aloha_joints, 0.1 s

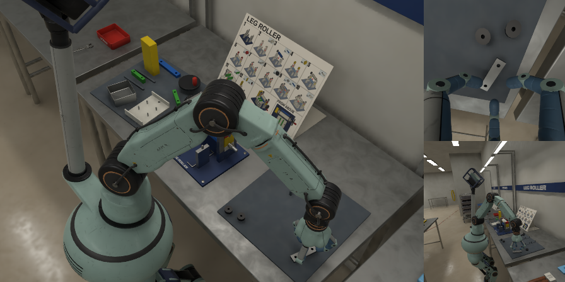R joints 58 32 97 10 46 39, 261 -444 912, 0 0 -100, -23 -97 0, 44, tips 0 -30 133, 26 15 133, -26 15 132. Torso joints 257. Base. Camera -339 -729 2076, 43 50 -75, 76 -65 0
[1.010, 0.564, 1.694, 0.179, 0.808, 0.677, 0.31, 0.000, -0.030, 0.133, 0.026, 0.015, 0.133, -0.026, 0.015, 0.132, 0.257, 0.000, 0.000, 0.000]

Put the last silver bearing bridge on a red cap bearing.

[1.006, 0.578, 1.699, 0.180, 0.787, 0.676, 0.31, 0.000, -0.030, 0.133, 0.026, 0.015, 0.132, -0.026, 0.015, 0.132, 0.257, 0.000, 0.000, 0.000]
